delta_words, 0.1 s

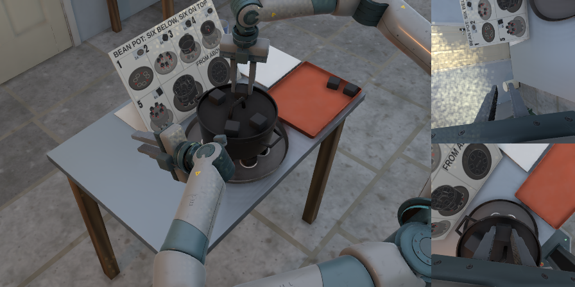R 78 880 1021, 0 100 0, 98 0 -21, 37. L -179 813 746, -68 41 61, 30 91 -27, 28. Base. Camera 1040, 0 74 67, 100 0 0

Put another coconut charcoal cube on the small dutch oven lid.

R down 1 tipaway 0 open 17 L right 0 tipaway 0 B500500500
